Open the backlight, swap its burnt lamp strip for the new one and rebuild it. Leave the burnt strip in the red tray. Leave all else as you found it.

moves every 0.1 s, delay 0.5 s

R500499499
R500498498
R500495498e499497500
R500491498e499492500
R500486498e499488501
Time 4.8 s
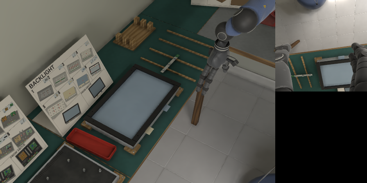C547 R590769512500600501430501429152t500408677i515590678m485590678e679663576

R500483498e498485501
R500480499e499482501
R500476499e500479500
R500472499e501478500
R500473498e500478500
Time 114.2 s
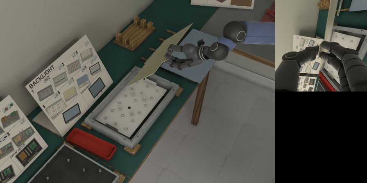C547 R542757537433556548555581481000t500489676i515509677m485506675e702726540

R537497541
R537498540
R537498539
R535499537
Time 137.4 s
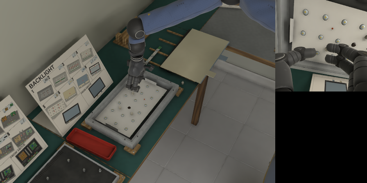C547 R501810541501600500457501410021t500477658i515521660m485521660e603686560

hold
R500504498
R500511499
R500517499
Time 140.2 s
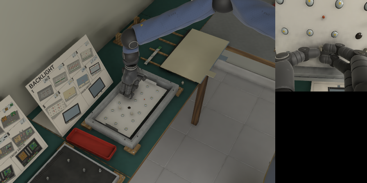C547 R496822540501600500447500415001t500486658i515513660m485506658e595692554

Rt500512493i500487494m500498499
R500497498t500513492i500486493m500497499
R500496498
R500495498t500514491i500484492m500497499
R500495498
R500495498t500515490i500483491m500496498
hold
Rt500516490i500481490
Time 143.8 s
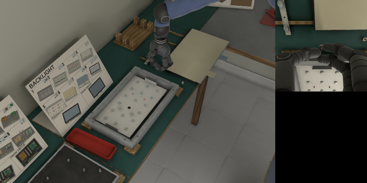C547 R532814578500600500583500444000t500488660i515514663m485502657e628673572

Re501511501
hold
hold
hold
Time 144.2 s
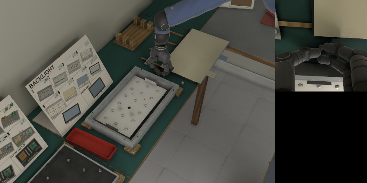C547 R533825579501600500585500447000t500488660i515514663m485502657e626679572

Rt500504497i500493496
Rt500499500i500499500
R500499499t500498500i500501500m500502500
Rt500497500i500503500m500503500
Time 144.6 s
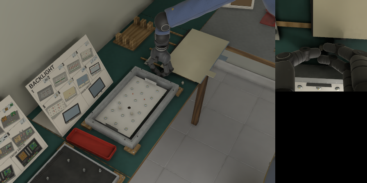C547 R533825579500600500585500447000t500488660i515514662m485502657e627682572

Rt500496500i500505500m500505500
Rt500493499i500508499m500512501
Rt500492499m500515502
Ri500503499m500513503
Rt500497499i500501499
hold
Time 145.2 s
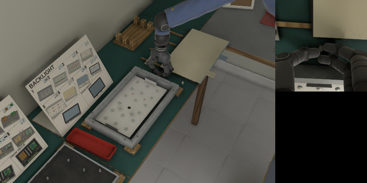C547 R533826579500600500585500447002t500485660i515515662m485504657e627682572

hold
hold
hold
hold
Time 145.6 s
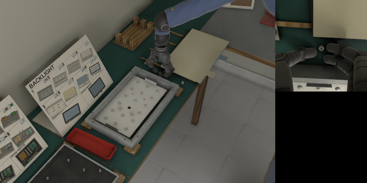C547 R533826579500600500585500447020t500477659i515521661m485518659e627682572

R500492498i500499500
R500481498
R497470492500504500500
R491461480500511500500
R484465467500519500500e491489496
R478477455500526500500e482498493
R475491448499531499500e474509490
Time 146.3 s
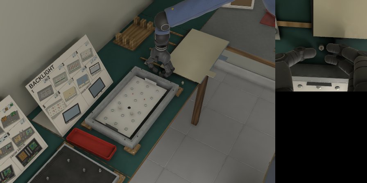C547 R533824579500600500585500447021t500477658i515521660m485520660e627681572

R473498445499533499500e470514488
R473499447500532500500e469514486
R475499446500532500500
R475498445500532500500
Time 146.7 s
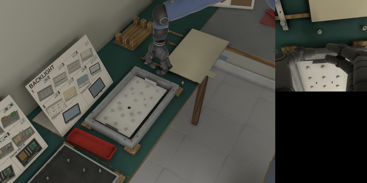C547 R529810570499600501573501431021t500477658i515521660m485520660e628675572

R474497446500532500500
R473499446500532500500
R473500446499533500500e464512478
R475499449499531500500
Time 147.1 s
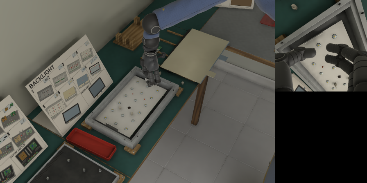C547 R517810548500600501534501406021t500477658i515521660m485520660e617678567

R476498451500529500500
R482501459500524500500e470500478
R488506472500517500500
R492505484500509501500
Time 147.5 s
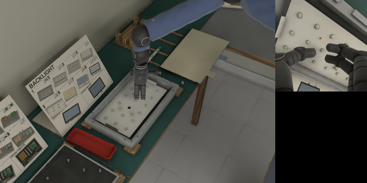C547 R506809526500600501488501401021t500477658i515521660m485520660e604685561

hold
R500500498500501500500
hold
hold
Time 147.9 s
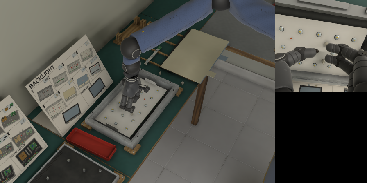C547 R497810508501600501451501413021t500477658i515521660m485520660e590687551

R500504499
R500511500
R500517500
R499518500
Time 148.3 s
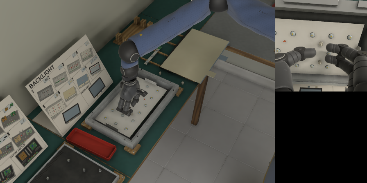C547 R496812506501600500446501416021t500477658i515521660m485520660e587688549

R500516499
R500512499
hold
R501500499
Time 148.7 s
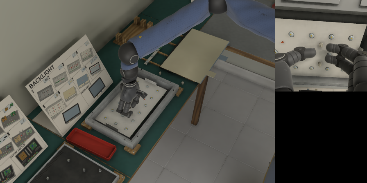C547 R496815506501600500447501415021t500477658i515521660m485520660e587689548

R501498499
hold
Rt500504501i500496500m500496501
Rt500505501i500495500
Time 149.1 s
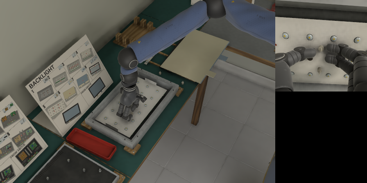C547 R495822506501600500447501415021t500477658i515521660m485520660e586694547

Rt500505500i500495500m500495500
Rt500504500i500495500m500494500
Rt500504500i500495500m500494500
Ri500495500m500495500
Rt500504500i500498500m500494500
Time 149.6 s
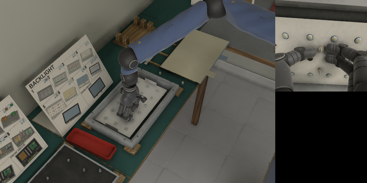C547 R495822506501600500447501415020t500477658i515520660m485520660e586694548

Rt500504499i500500499
Rt500505496i500495497m500496497
Rt500509493i500490494m500494495
Rt500506495i500492496m500497497
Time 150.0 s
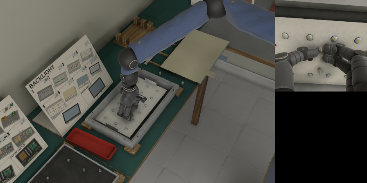C547 R495822506501600500447501415007t500483659i515514660m485513661e586694548

Rt500507496i500490496m500497499
Rm500499500
hold
hold
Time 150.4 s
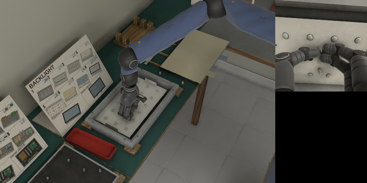C547 R495822506501600500447501415002t500486659i515513660m485507660e586694548

hold
R500497499
hold
R500496499t500509495i500489495m500498500
R500495499t500510494i500488494m500497499
R500494498t500512492i500486492m500496498
Rt500511493i500486493m500498499
Rt500507495i500489494m500501500
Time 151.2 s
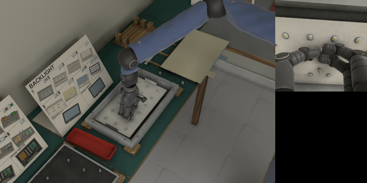C547 R495821506501600500447501415000t500486659i515513661m485503657e586694548

Rm500502501
hold
R500498499t500507496
R500496499t500506496i500491495m500501501
R500493499t500505497m500502501
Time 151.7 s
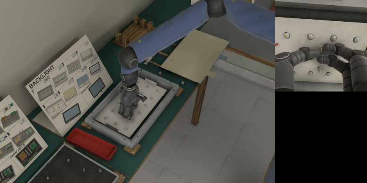C547 R495820506501600500447501415000t500486659i515513662m485501656e586693548

R501486499t500504497e501493501
R502480500500499500500i500492496m500502501e502488502
R508476508500493500500e510484508
R516476518500486500500t500504498
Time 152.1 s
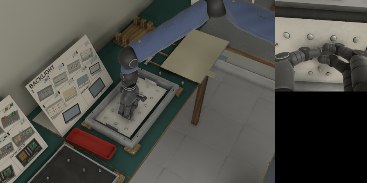C547 R495820506501600500447501415000t500486659i515513662m485502657e586693548

R525484529500479500500
R531493536500475500500t500505497
R533499539500473500500i500491496m500499500e533488523
R532499538500472499500t500506496i500491495e532487521
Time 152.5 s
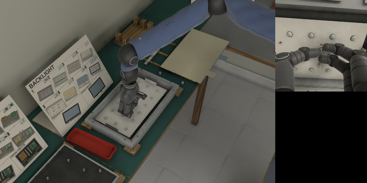C547 R496815506501600500447501415000t500486659i515513661m485504658e587690549

R533498538500472499500t500507496i500490495m500498499e532489519
R532497538500472499500t500508495i500490494e532490518
R532497538500473500500e533488517
R533499538500472500500
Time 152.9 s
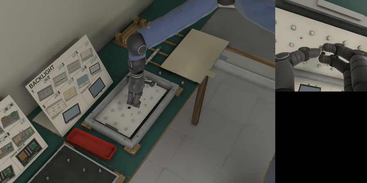C547 R505809517500600500472500404000t500486659i515513661m485505658e598683557

R533499538500472499500t500507496
R532498539500472500500
R533499539500473500500
R534499540501472500500e532491511
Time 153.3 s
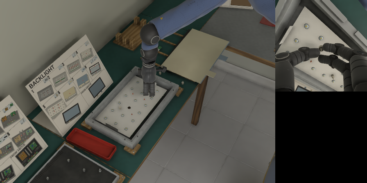C547 R518809534500600500512500401000t500486659i515513662m485503658e612677565

R531501537501473500500e528494509
R530507535501474500500e530509510
R521521524500482500500e521521508
R512532513500491500500e505526503
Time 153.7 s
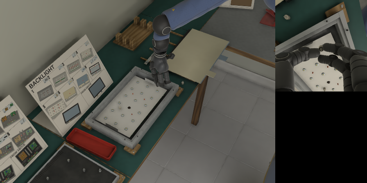C547 R532809550500600500550500414000t500486659i515513662m485503657e626673571

R504531504501496499500e494521500
R501523500t500506496e494515500
R500512498t500507496e496509500
R501509498t500506496e497508500
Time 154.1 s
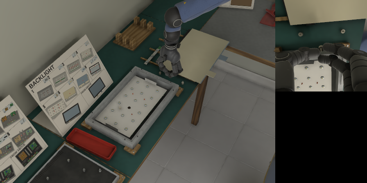C547 R545811566500600500580500439000t500486659i515513662m485503657e640672576

R500503499t500504498i500492495m500502501e498506500
Rt500503498m500503501e499503500
R500498499500500501500i500493496
hold
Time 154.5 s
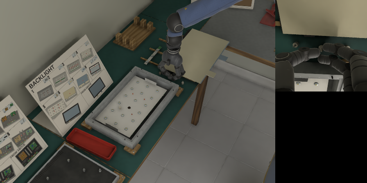C547 R548823570501600500585499447000t500486659i515513662m485503657e641679576

hold
Rt500503498i500495497
Rt500501499i500498499
Rt500499500i500501500
